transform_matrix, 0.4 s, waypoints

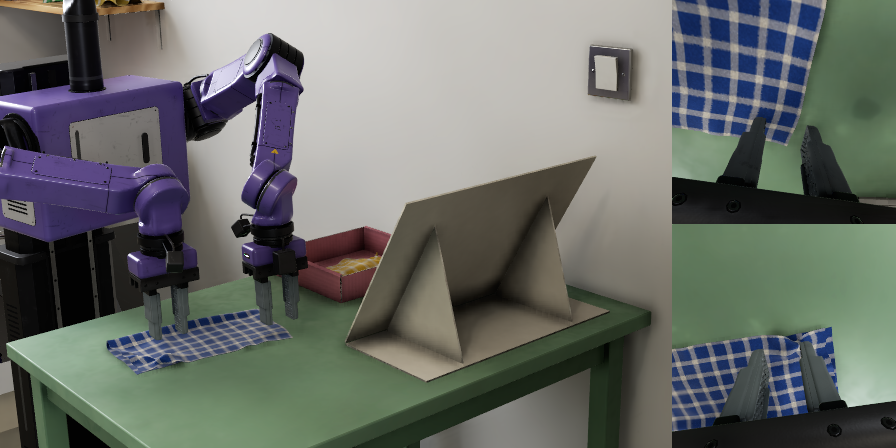R 507 -206 63, 1 0 -100, -27 -96 -1, 32. L 547 -9 35, 5 -1 -100, 30 95 1, 36. Base. Camera 1769 -1172 685, -66 70 -28, 74 68 -3
right matrix: 0.964 -0.267 0.007 0.507 -0.267 -0.964 0.004 -0.206 0.005 -0.006 -1.000 0.063; gripper: 0.032
left matrix: -0.953 0.300 0.049 0.547 0.300 0.954 -0.009 -0.009 -0.049 0.006 -0.999 0.035; gripper: 0.036
base: 0.000 0.000 0.000

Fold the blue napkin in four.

right matrix: 0.964 -0.267 0.002 0.496 -0.267 -0.964 0.002 -0.222 0.001 -0.002 -1.000 0.060
left matrix: -0.951 0.308 0.031 0.564 0.308 0.951 -0.002 -0.015 -0.030 0.008 -1.000 0.033
base: 0.000 0.000 -0.001
